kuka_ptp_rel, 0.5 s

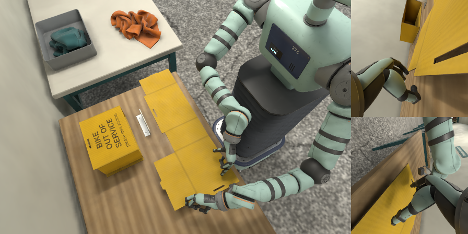R joints 68 3 -67 83 40 -75 28, 470 190 63, 53 -12 -84, 25 97 2, 60, tips 13 -10 103, 13 87 104, 5 37 63. L joints 30 33 -8 84 57 -46 -32, 641 293 40, 56 16 -82, -65 70 -31, 22, tips 14 -16 91, 13 -63 91, 5 -37 63. Torso joints 236. Base. Camera 695 335 924, -17 -42 -89, -89 46 -5

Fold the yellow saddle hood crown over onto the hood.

R: PTP_REL {A1 -0.02, A2 -0.11, A3 -0.02, A4 0.19, A5 -0.08, A6 -0.35, A7 0.21}
R: GRIP(60.1)
L: PTP_REL {A1 12.15, A2 -3.41, A3 -4.40, A4 -21.77, A5 4.60, A6 9.61, A7 -12.44}
L: GRIP(21.9)
SET_base({forward 0.0, left 0.1, turn_left 0.04})
